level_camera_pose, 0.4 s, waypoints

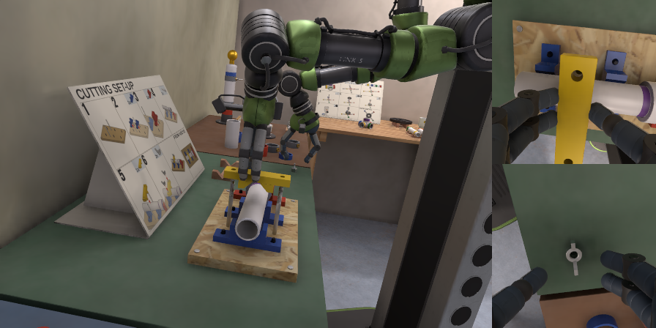R 198 302 1077, -4 99 9, -99 -6 15, 49, tips 0 -34 146, 12 33 147, -12 33 147. L 33 212 624, -1 100 -8, 13 9 99, 24, tips 0 20 145, 12 -20 147, -12 -20 146. Base. Camera 1135, 3 31 95, 99 -11 0
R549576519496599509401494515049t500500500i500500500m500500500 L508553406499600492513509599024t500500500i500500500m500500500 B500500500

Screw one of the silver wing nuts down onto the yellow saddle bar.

R550576519496599509401495515038t500508500i500491500m500492500 L508554406499600492514508599009t500485494i500513496m500513496
